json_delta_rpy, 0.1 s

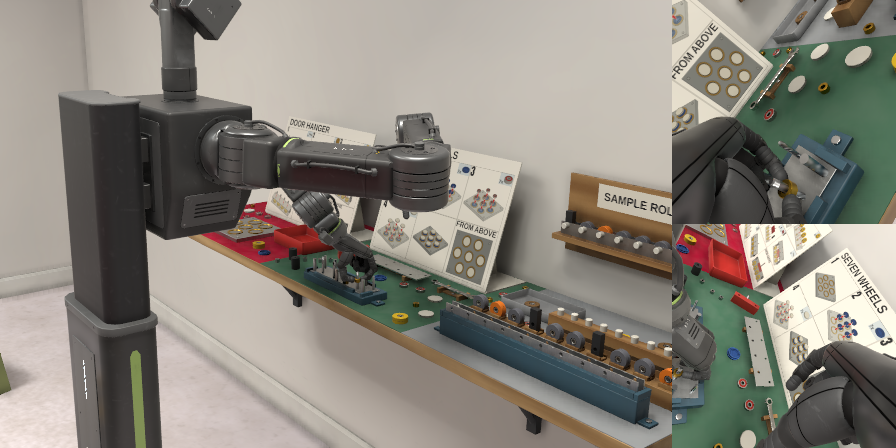R 463 -180 222, 0 0 -100, 67 74 0, 46, tips 12 -4 103, 13 73 99, 5 36 62, -8 34 55, -18 33 50. L 431 -62 35, 2 1 -100, -94 34 -1, 6, tips 15 -25 91, 15 -50 91, 6 -37 55, -8 -35 50, -18 -34 45. Base. Camera -626 -1411 640, 57 78 -27, 81 -59 1

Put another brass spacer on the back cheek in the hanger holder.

{"right": {"position": {"x": 3.8, "y": 0.7, "z": -15.2}, "rotation": {"roll": 0.0, "pitch": 0.1, "yaw": 5.1}, "grip": 0.38, "index": {"index_x": 0.6, "index_y": -3.8, "index_z": -0.5}}, "left": {"position": {"x": -0.2, "y": -0.4, "z": 2.2}, "grip": 0.11, "thumb": {"thumb_x": -0.1, "thumb_y": 2.3, "thumb_z": 0.3}, "index": {"index_x": -0.1, "index_y": -1.9, "index_z": 0.1}}}
